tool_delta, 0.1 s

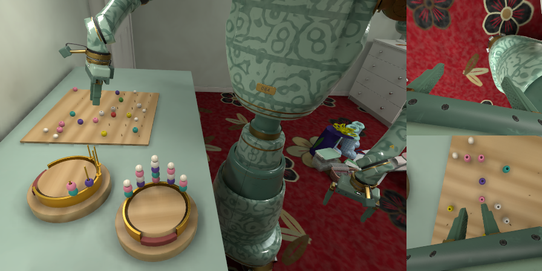R -321 358 673, -21 97 -13, -53 0 85, 27. L 541 627 505, 1 100 0, -85 1 53, 110. Base. Camera 1282, 5 57 82, 100 -8 0

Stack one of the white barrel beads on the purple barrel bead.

R483543520498501508500 L500500500 B500500500
